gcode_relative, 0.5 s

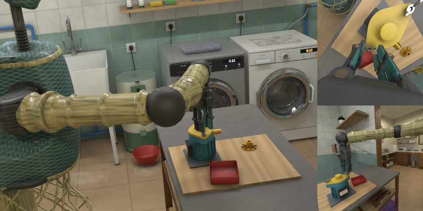R 683 85 191, 0 1 -100, 80 59 1, 32. Camera 630 -1586 934, -7 93 -36, 100 4 -9

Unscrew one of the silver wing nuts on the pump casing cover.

G91 G1 X-0.8 Y-0.3 Z0.3 A-0.4 B0.5 C-54.5 S32.0
